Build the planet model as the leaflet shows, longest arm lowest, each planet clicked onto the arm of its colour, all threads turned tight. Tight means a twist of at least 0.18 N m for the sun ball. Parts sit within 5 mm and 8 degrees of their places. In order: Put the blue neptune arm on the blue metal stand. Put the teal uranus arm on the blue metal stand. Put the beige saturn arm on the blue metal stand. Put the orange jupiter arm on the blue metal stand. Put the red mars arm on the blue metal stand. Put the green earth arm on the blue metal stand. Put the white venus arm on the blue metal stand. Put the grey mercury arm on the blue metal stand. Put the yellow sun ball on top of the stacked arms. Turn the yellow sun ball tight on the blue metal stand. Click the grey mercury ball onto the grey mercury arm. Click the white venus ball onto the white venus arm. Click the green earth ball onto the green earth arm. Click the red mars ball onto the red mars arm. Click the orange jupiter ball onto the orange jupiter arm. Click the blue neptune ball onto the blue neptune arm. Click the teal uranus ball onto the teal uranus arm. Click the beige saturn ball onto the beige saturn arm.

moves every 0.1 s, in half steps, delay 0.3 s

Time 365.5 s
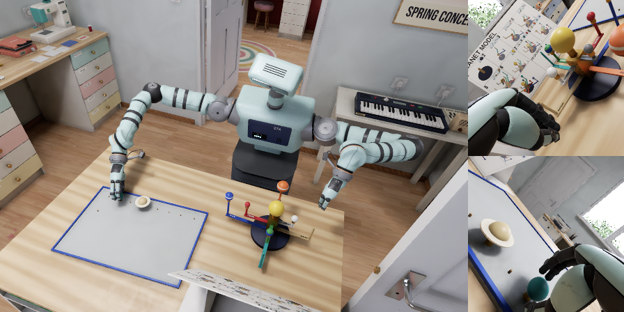C543 R406716424499594466498466406040t513513604i520566605m506566605e423668530 L589692398500600500557500582000t513465604i520458605m505459605e671661443

Rt500504500i500495500m500494500
Ri500495500m500494500
Rt500504500i500495500m500494500
Rt500499500i500495500m499500499
Rt500503500i500499500m499497499
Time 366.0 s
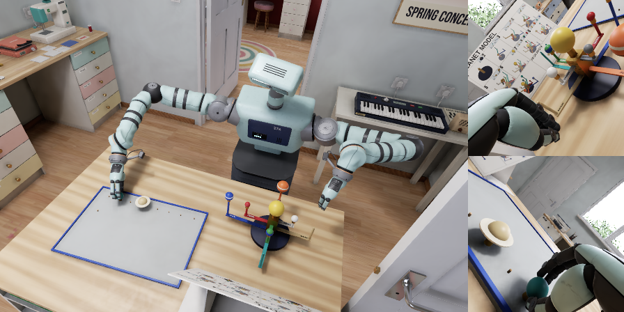C543 R406716424499594466498466406026t513519604i520558605m506557606e423668530 L589692398500600500557500582000t513465604i520458605m505459605e671661443

Rt500509498i499498499m499495498
Rt501513497i499496498m500493498
Rt501510498i499497499m500495498
Rt500510498i499495499m500494498
hold
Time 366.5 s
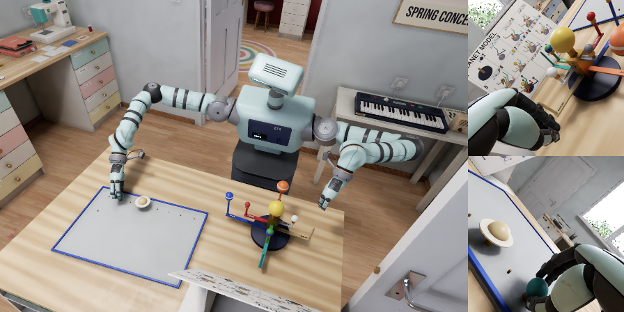C543 R406716424499594466498466406023t513520605i520556605m505556606e423668530 L589692398500600500557500582000t513465604i520458605m505459605e671661443

R501496502
R501494502
hold
R500490504
R502488503
R502486503
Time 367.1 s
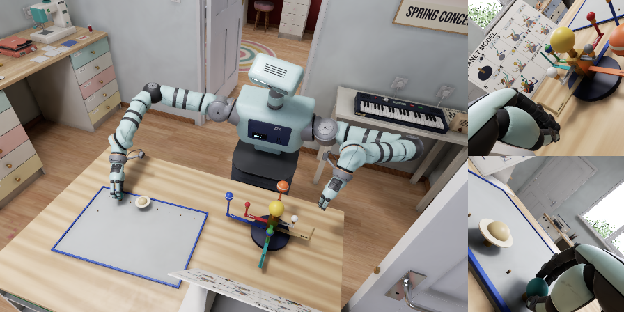C543 R406716424499594466498466406022t513520604i520555605m505555605e423668530 L589692398500600500557500582000t513465604i520458605m505459605e671661443

R501484502
R501480502
R502478503
R502484503
hold
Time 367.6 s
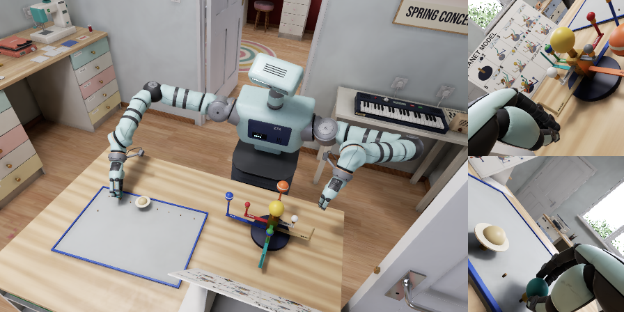C543 R406713423499594466498466406022t513520604i520555605m505555605e423667530 L589692398500600500557500582000t513465604i520458605m505459605e671661443

hold
hold
R511480499
R526462490
R555460476498498501500
R581468461498496501500
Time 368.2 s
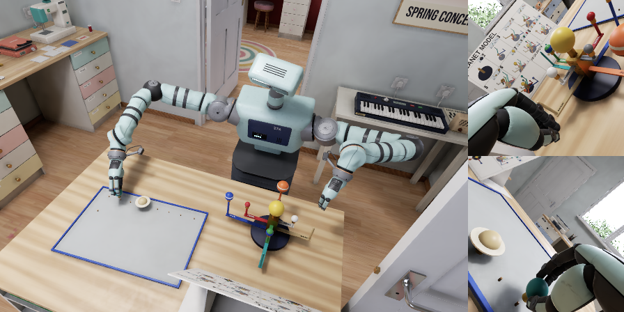C543 R406711423499594466498466406022t513520604i520555605m505555605e424665530 L589692398500600500557500582000t513465604i520458605m505459605e671661443

R597472452500496500500
R604476448500496500500t500512497i500495499m500493498
R604476448499494498500t500514497i500494499
R604476448499494498500t501514496i499494498
R605476450500496500500i499494498m500492497
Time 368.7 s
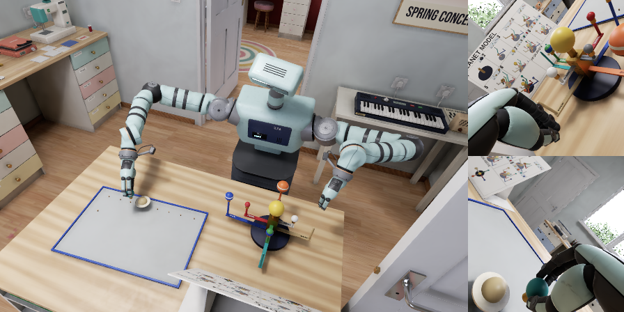C543 R423703415499594466500466406022t513520604i520555605m505555605e423667525 L589692398500600500557500582000t513465604i520458605m505459605e671661443

R607476449498496501500
R606476447498496501500
R604476448500496500500
R604476448500494500500
R604478448
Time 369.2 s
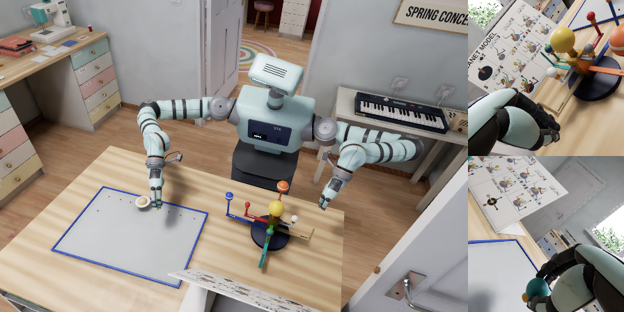C543 R451697400501594466504466406022t512521604i520555605m506555606e423678505 L589692398500600500557500582000t513465604i520458605m505459605e671661443

R605476450497496499500
R605476450497494499500
R604478448
R602478449498496501500
R602478449500494500500
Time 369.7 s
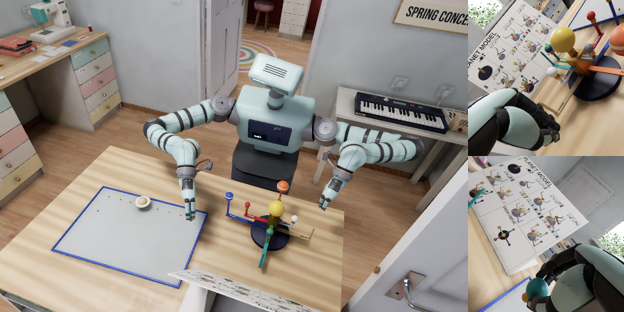C543 R480692385502594466508466406022t512521604i520555605m506555606e434681478 L589692398500600500557500582000t513465604i520458605m505459605e671661443

R602476449
R600478450497496499500
R600480450497496499500
R596484450497496499500
R586492456497496499500
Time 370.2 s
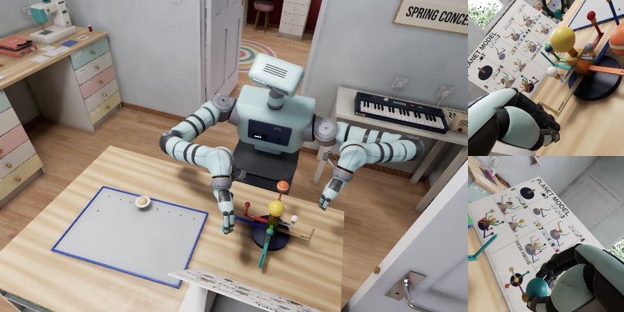C543 R509686370503594467512467406022t512521604i520555605m506555606e456677456 L589692398500600500557500582000t513465604i520458605m505459605e671661443

R556510473
R524522489497498499500
R503516498t502512498i499495499m499493498
Rt502510498i499496499m499494498
hold
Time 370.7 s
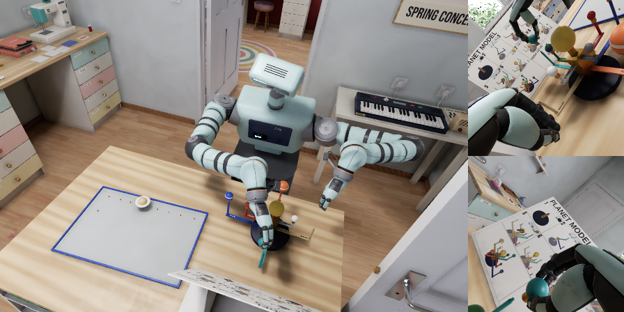C543 R534684358503594467515466407022t512521604i520555605m506555606e479674446 L589693398500600500557500582000t513465604i520458605m505459605e671661443

hold
hold
hold
R495498503
R495498503
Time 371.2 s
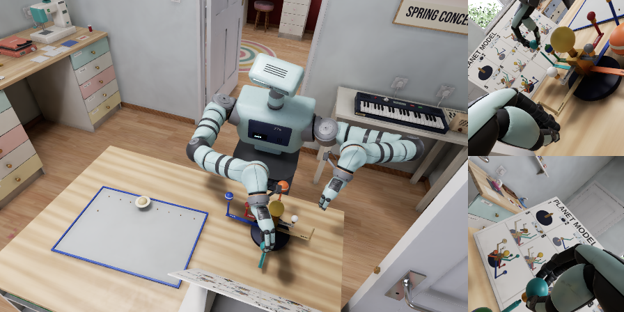C543 R534687357504594466516465407022t513520605i520555605m505555606e479675445 L589692398500600500557500582000t513465604i520458605m505459605e671661443

hold
R497496504
hold
hold
R500500504501502502500
R503504505502502503500
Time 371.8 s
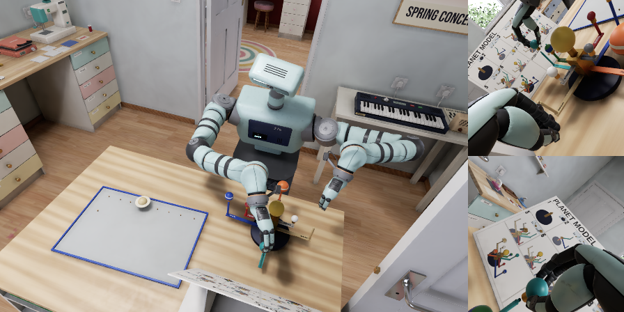C543 R534687357504594466516465407022t513520605i520555605m505555606e479675446 L589692398500600500557500582000t513465604i520458605m505459605e671661443

R503504505502500503500t500510498
R500504504
R499502503
R498500501
R497498499
R497498499
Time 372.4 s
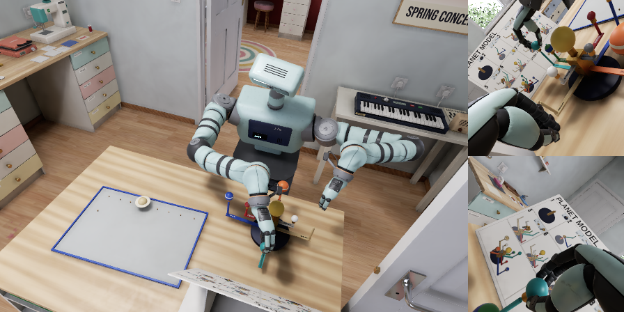C543 R534689357502594467516467407022t513520605i520555605m505555606e480675445 L589692398500600500557500582000t513465604i520458605m505459605e671661443

R499500503
R498500505
R498500505
hold
hold
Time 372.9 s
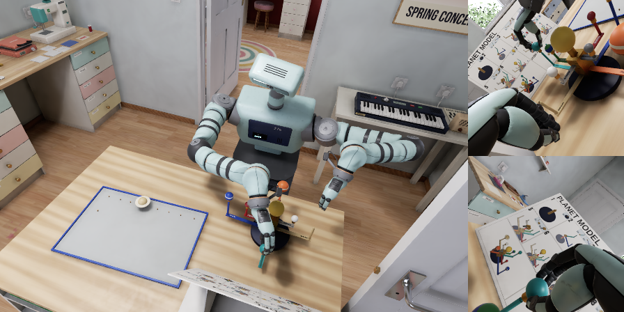C543 R534689356502594467516467407022t513520605i520555605m505555606e480676445 L589692398500600500557500582000t513465604i520458605m505459605e671661443

hold
hold
hold
R498496505t499510497i500496499
hold
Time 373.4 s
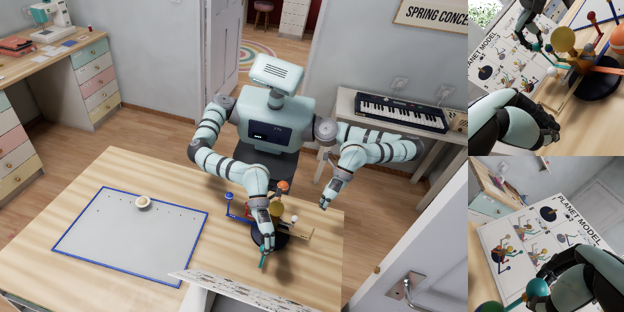C543 R534690357502594467516467407022t513520605i520555605m505555606e480676445 L589692398500600500557500582000t513465604i520458605m505459605e671661443

hold
R498498505t500512497i499495498m500493497
R498502505t501519495i499492498m500490496
R497504504t502522493i498490497m500488495
R499508503t502523492i498489496m499486494
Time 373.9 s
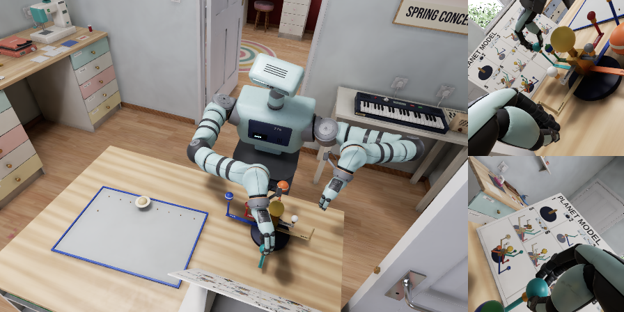C543 R534690357502594467516467407022t512521604i520555605m505555606e480676445 L589692398500600500557500582000t513465604i520458605m505459605e671661443

R498512501t503525491i498487496m499484494e502502499
R496516500t503527489i498485495m499483493
R496518500t504528488m499482492
R497520499i497484494
R499520498t503527489m498481491
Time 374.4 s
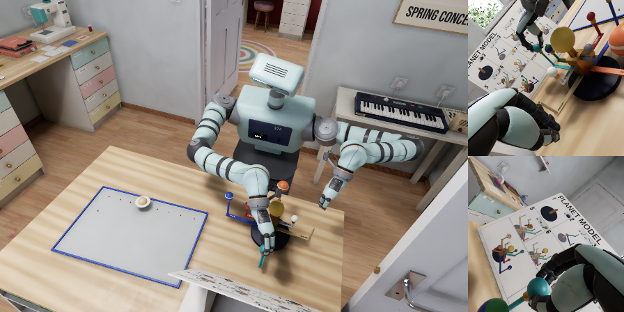C543 R534691357502594466516466407020t512523604i520555605m506556606e480676445 L589692399500600500557500582000t513465604i520458605m505459605e671661443

hold
hold
hold
R498502505t505524490i499484495m501482492
R499494507t504520493i499487496m501484494
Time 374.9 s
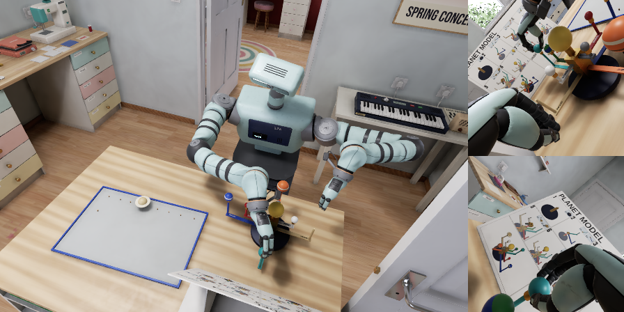C543 R534692356502594466516466407019t511525603i519556605m503558606e480677445 L589693398500600500557500582000t513465604i520458605m505459605e671661443

R500492504t503517495i499488497m501486495
R499490503t502516495i499490497m501487495
R499490503t502515496i499491498m501489496
R499490503t502512497i500494499m501491497
Rt501509498i500496499m500493498
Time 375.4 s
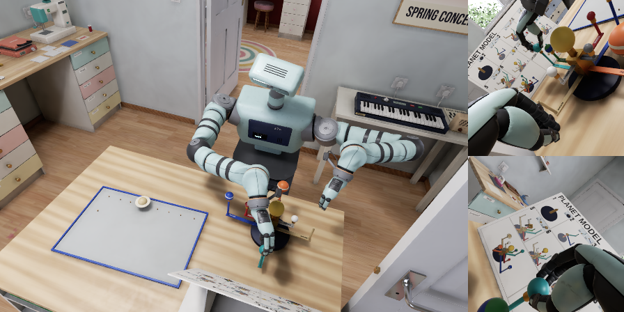C543 R534691357502594467516467407020t512524604i519555605m504557606e480676445 L589692398500600500557500582000t513465604i520458605m505459605e671661443

R498492505t501511497
R498492505t502514496
Rt502515496i499496499m500492497
hold
Rt501515496i499494499m500491497
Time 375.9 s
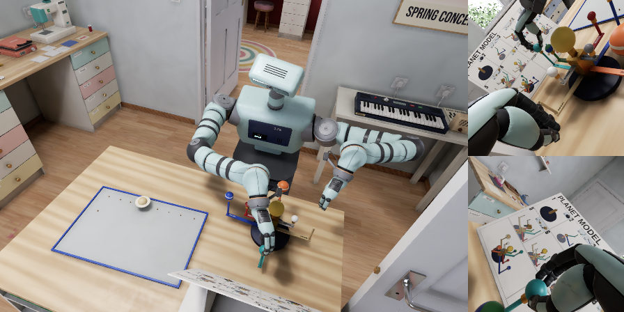C543 R534690357502594467516467407020t512522604i520554605m505556606e480676445 L589692398500600500557500582000t513465604i520458605m505459605e671661443

Rt501511497i499496499m499493498
Rt500503499i500499499m500498499
Rt500497500i500502500m500502500
Rt500495501i501504501m500503500
Rt500495500i500504500m500503500
Rt500496500i500504500m500504500
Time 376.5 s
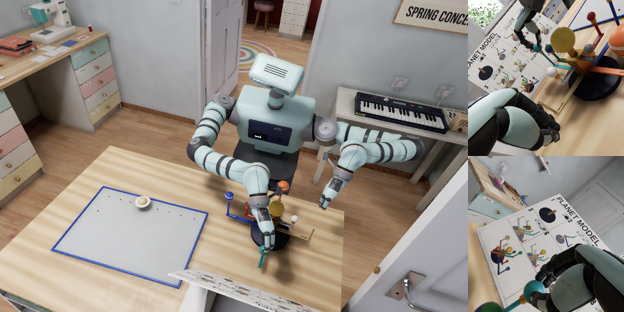C543 R534689357502594467516467407014t513526603i520552605m505554606e480675445 L589692399500600500557500582000t513465604i520458605m505459605e671661443

Rt500493500i500507500m500507500
Rt500490501i500509501m500509500
Rt500493500i500508500
Rt500496500m500504499
Rt500499500m500501499
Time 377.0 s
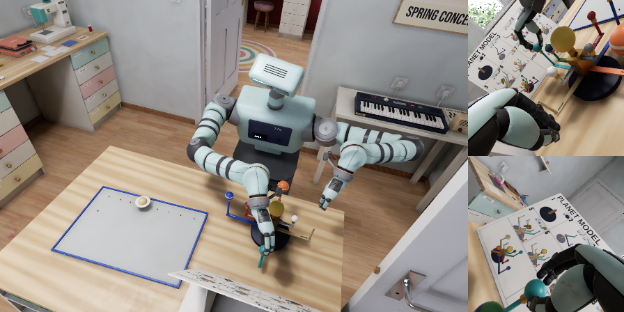C543 R534690357502594467516467407026t513520604i520558605m505560606e480675445 L589692398500600500557500582000t513465604i520458605m505459605e671661443

hold
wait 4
R499494503t500495500i500505500m500505500
R499490503
R500482504
R500474504
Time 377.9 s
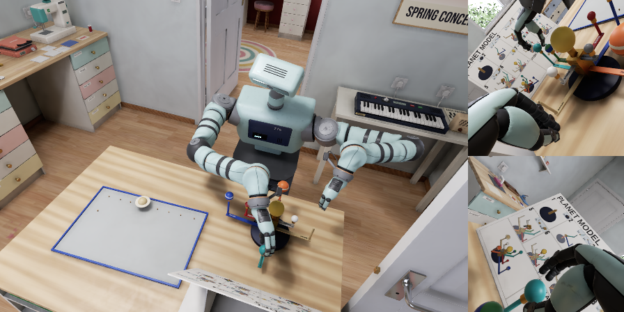C543 R534690357502594467516467407041t513512604i520566605m505566605e480675445 L589692398500600500557500582000t513465604i520458605m505459605e671661443

R499466503
R496466505
R477482516507502501500
R451500528512502500500
R423512539517504502500
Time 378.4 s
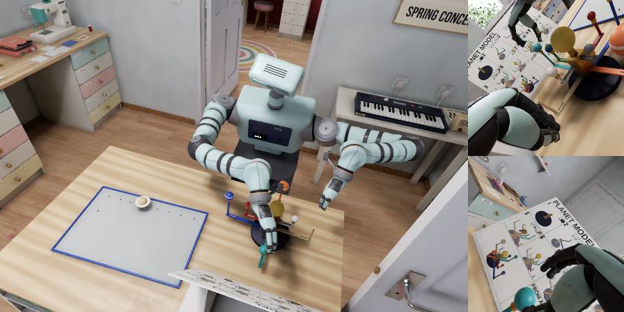C543 R535684357502594467516467407050t513508604i520571605m505571605e481673445 L589692398500600500557500582000t513465604i520458605m505459605e671661443

R401520549524504502500
R393522554527504503500e428500531
R391522555529506502500
R389522556529506502500
R391524555529504502500
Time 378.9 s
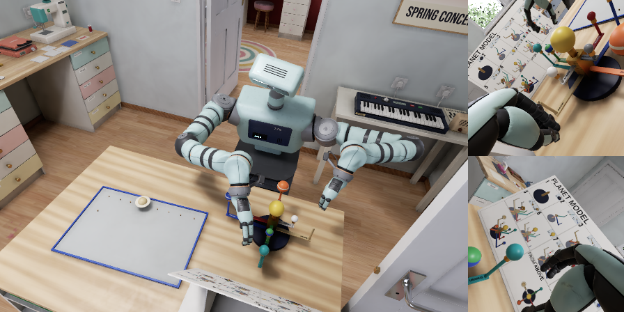C543 R516687366500598482514482403051t513508604i520571605m505571605e469673449 L589692398500600500557500582000t513465604i520458605m505459605e671661443

R391524555529504502500
R388524554531506501500
R386524555531506501500
R389524556529506502500
R389524556529506502500
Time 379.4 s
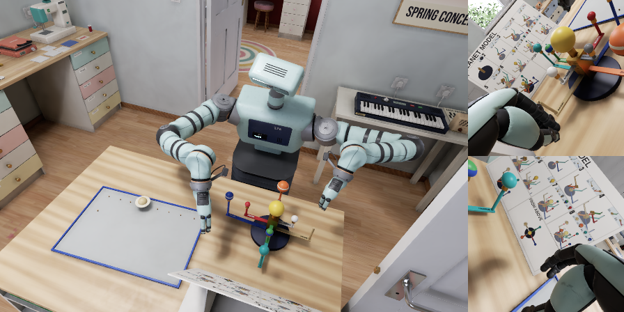C543 R486694382497600507509507401051t513508604i520571605m505571605e450673460 L589692398500600500557500582000t513465604i520458605m505459605e671660444

R389524556528506500500
R389524556528506500500
R391526555530506499500
R393524551528504500500
R400522550526504501500
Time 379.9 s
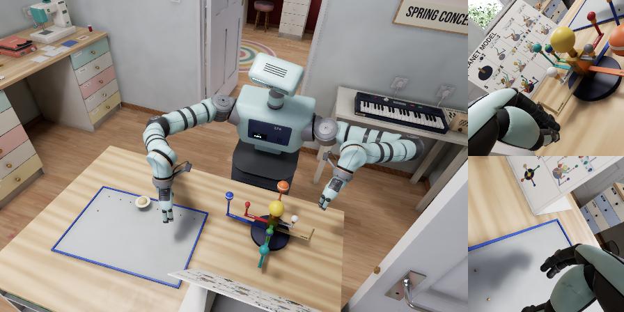C543 R456701397498594533504533406051t513508604i520571605m505571605e438672472 L589692398500600500557500582000t513465604i520458605m505459605e671660444

R422518542520504503500
R449510529513504502500
R476504514507502501500
hold
hold
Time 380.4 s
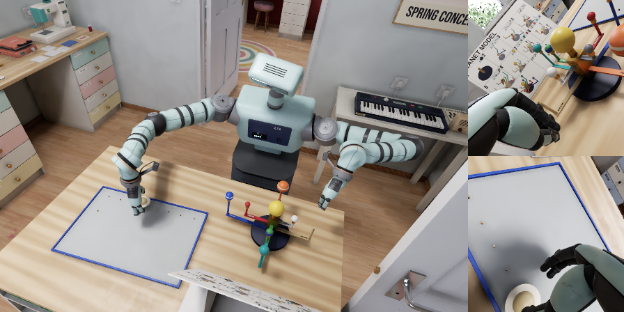C543 R431707410500585553500553415051t513508604i520571605m505571605e434672478 L589692398500600500557500582000t513465604i520458605m505459605e671660444

hold
hold
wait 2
R503498501
hold
hold
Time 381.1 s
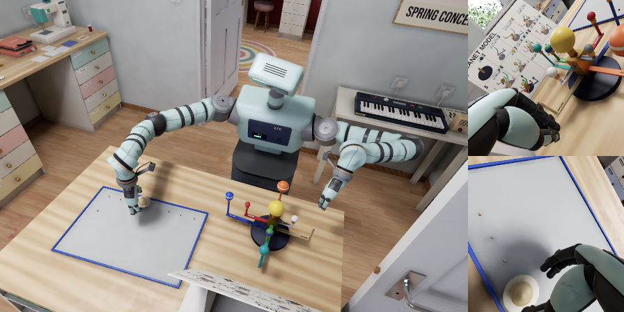C543 R429708411500584555499555416051t513508604i520571605m505571605e435672478 L589692398500600500557500582000t513465604i520458605m505459605e671660444

hold
R502510512
R503522521
R501524522
R501522518
R503520517
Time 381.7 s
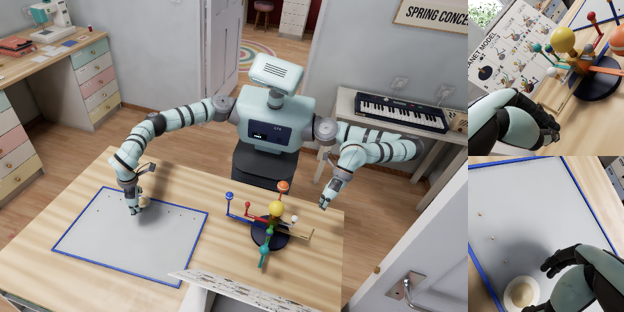C543 R429709411500584555499555416051t513508604i520571605m505571605e434673478 L589692398500600500557500582000t513465604i520458605m505459605e671660444

R502516515
hold
R500500504
hold
hold
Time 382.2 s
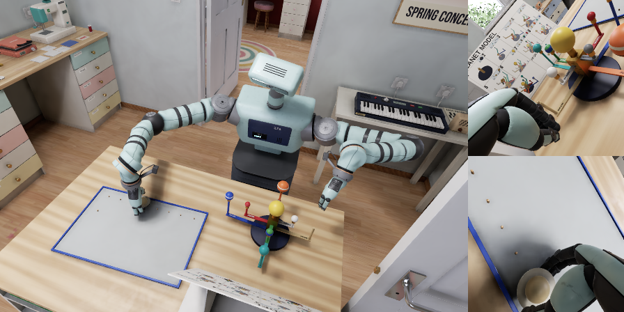C543 R429716416500584555499555416051t513508604i520571605m505571605e431676484 L589692398500600500557500582000t513465604i520458605m505459605e671660443

Rt500504500i500497500m500497500
Rt500506500i500494500m500495500
Rt500506500
R501496502t500505500i500495500m500495500
Rt500504500i500495500m500495500
Rt500504500i500495500m500495500
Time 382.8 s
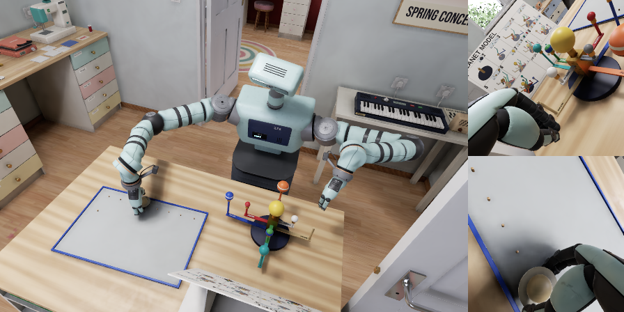C543 R429716416500584555499555416044t513511604i520567605m505568605e431676484 L589692398500600500557500582000t513465604i520458605m505459605e671660443

Rt500504500i500495500m500495500
Rt500504500i500496500m500495500
Rt500504500i500496500m500495500
Rt500499500i500498500m500495500
Rt500503500i500499500m500499500
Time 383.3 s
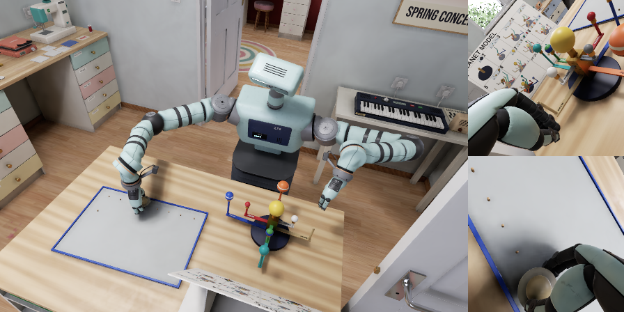C543 R429716416500584555499555416031t513517604i520560605m505561605e431676484 L589692398500600500557500582000t513465604i520458605m505459605e671660443

Rt501509499i499498500m500498499
Rt501515497i499495499m500496498
Rm500495498
Rt501515497i499492498m500492498
hold
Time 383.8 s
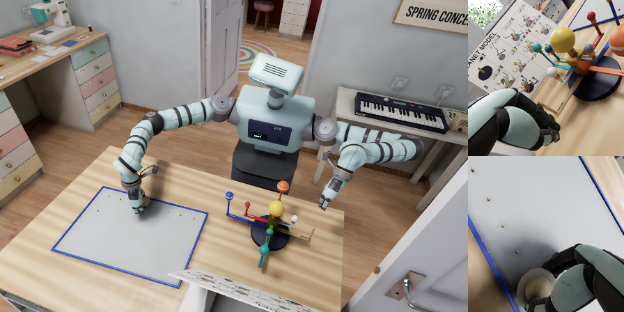C543 R429716416500584555499555416028t513518605i520559605m505559605e431676484 L589692398500600500557500582000t513465604i520458605m505459605e671660443

hold
R501494502
R501492502
R501488502
R502482503
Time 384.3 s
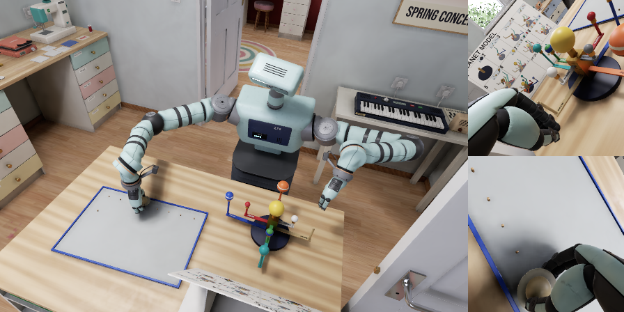C543 R429716416500584555499555416026t513519605i520557605m506558605e431676484 L589692398500600500557500582000t513465604i520458605m505459605e671660443

R502466503
R505450502
R526438497
R552432491502498499500
R575436487
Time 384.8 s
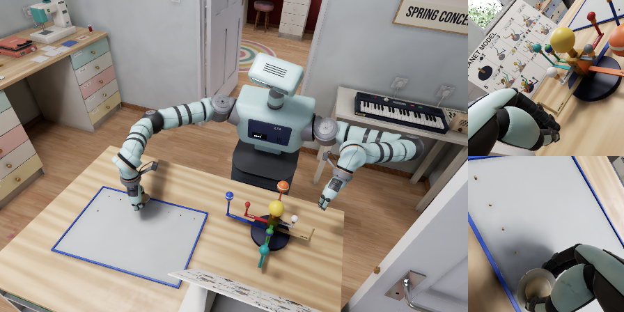C543 R429711416500584555499555416026t513519605i520557605m506558605e431674484 L589692398500600500557500582000t513465604i520458605m505459605e671660443

R588442485503498501500
R596446483503498501500
R600448482502498499500
R601450484503496498500
R600448482
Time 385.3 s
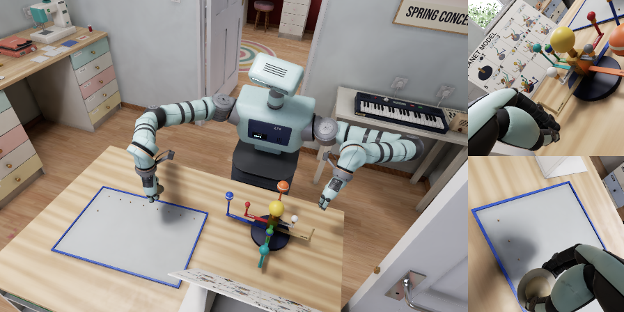C543 R447694412499583556501556417026t513519605i520557605m506558605e435665478 L589692398500600500557500582000t513465604i520458605m505459605e671660443

R600448482502498499500
R599450483503498501500e561466454
R599450483503498501500e569470452
R599450483502498499500
R595452485502496499500
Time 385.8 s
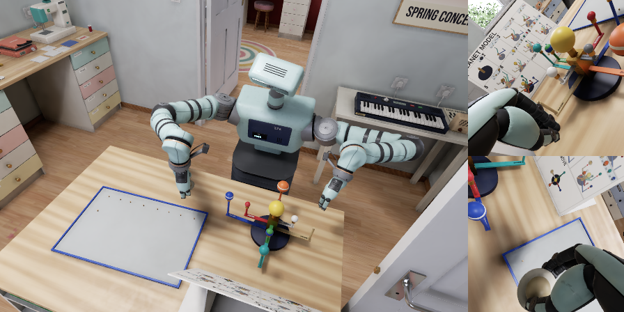C543 R475681407498581558503558419026t513519605i520557605m506558605e447654467 L589692398500600500557500582000t513465604i520458605m505459605e671660443

R587456488502496499500
R566466490502498499500
R543478494t500515496i500494499
R518488499
hold
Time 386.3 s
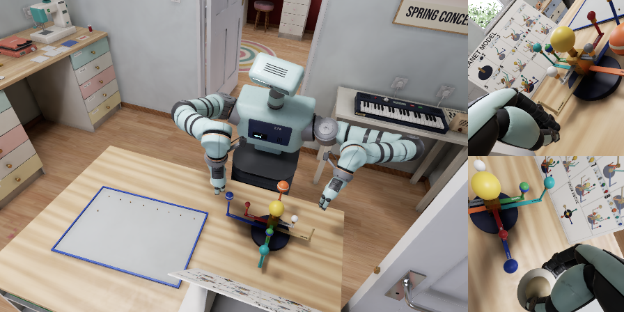C543 R502668402496580560505561421026t513519605i520557605m506558605e470642456 L589692398500600500557500582000t513465604i520458605m505459605e671660443

hold
hold
hold
hold
hold
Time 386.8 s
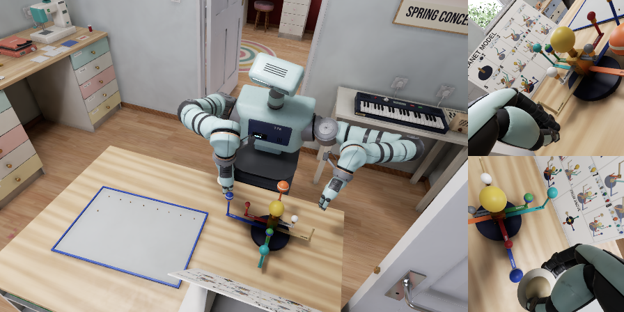C543 R505667401496580560505560421026t512519605i521557605m506558606e473641455 L589692398500600500557500582000t513465604i520458605m505459605e671660443

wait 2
B501502504
B503507516
B506513532
R507498501 B509520547
B511525558
Rt502515496 B511527564
